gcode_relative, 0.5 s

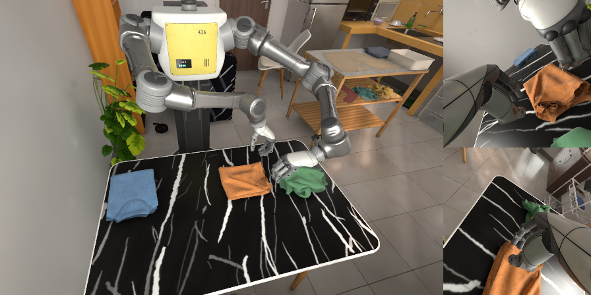R 483 219 845, -2 -27 -96, 19 94 -27, 20, tips 16 32 134, 25 69 135, 6 69 135, -11 69 132. L 643 254 844, -1 -32 -95, 4 95 -32, 20, tips 16 -33 134, 25 -69 135, 7 -69 135, -11 -69 131. Base. Camera 1094 -113 1461, -71 20 -67, 23 97 4

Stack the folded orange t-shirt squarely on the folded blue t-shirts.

T1 G91 G1 X-14.8 Y-30.6 Z24.9 A6.9 B-1.0 C-8.4 S20.3
T2 G91 G1 X11.1 Y-9.0 Z24.9 A5.7 B-0.2 C-2.0 S20.0
